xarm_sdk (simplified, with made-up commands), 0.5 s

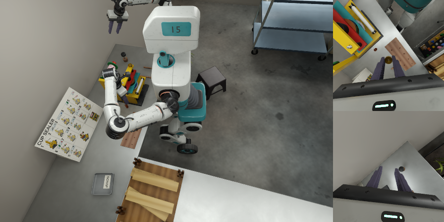R 484 -382 311, 50 -1 -86, -75 -49 -44, 46. L 339 140 223, 0 0 -100, -72 69 0, 26. Base. Camera -50 710 1209, 11 -45 -89, -99 -6 -9
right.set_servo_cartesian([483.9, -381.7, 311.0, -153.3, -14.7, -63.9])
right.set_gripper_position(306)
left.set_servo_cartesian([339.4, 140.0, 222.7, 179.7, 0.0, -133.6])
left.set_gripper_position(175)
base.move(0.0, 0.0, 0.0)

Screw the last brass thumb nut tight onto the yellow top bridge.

right.set_servo_cartesian([483.6, -381.9, 310.9, -153.2, -14.7, -63.9])
left.set_servo_cartesian([358.2, 63.9, 274.6, 180.1, 0.1, -112.9])
left.set_gripper_position(5)
base.move(-0.1, 0.0, 0.0)
